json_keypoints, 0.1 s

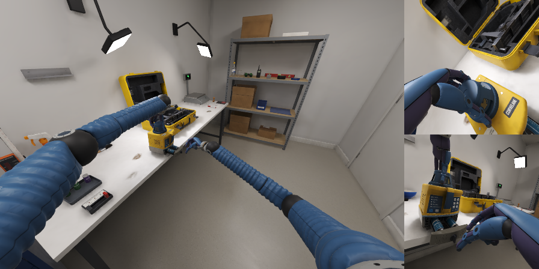R 889 -198 58, 42 60 -68, 89 -14 43, 19, tips 16 15 144, 15 64 142, 6 36 80, -8 32 71. L 1017 -40 188, 1 0 -100, -84 -54 -1, 85, tips 15 3 144, 24 -97 142, 6 -97 142, -11 -90 137. Camera 104 -34 624, 82 -29 -49, -33 -94 1
{"right": {"points": [838.5, -270.3, 140.0, 871.2, -195.7, 49.7, 906.5, -201.3, 66.4], "thumb": [15.8, 15.3, 144.4], "index": [15.0, 63.7, 142.1], "middle": [6.1, 35.9, 79.7], "ring": [-8.4, 31.7, 70.9]}, "left": {"points": [1016.0, -39.9, 307.6, 972.7, -68.0, 187.2, 1061.6, -11.5, 188.1], "thumb": [15.2, 3.4, 144.4], "index": [23.6, -96.8, 142.4], "middle": [6.1, -97.0, 142.4], "ring": [-10.7, -89.9, 137.1]}}

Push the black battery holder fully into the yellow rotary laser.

{"right": {"points": [835.1, -271.2, 132.6, 873.4, -192.7, 48.5, 904.5, -202.2, 61.0], "thumb": [14.8, 19.3, 144.4], "index": [15.0, 59.7, 141.0], "middle": [7.1, 33.9, 77.7], "ring": [-8.4, 31.7, 67.9]}, "left": {"points": [1017.4, -39.0, 306.5, 979.3, -63.9, 186.7, 1055.2, -15.6, 186.3], "thumb": [16.5, -25.4, 147.3], "index": [21.6, -72.9, 140.6], "middle": [6.5, -82.7, 140.4], "ring": [-10.4, -88.6, 137.1]}}
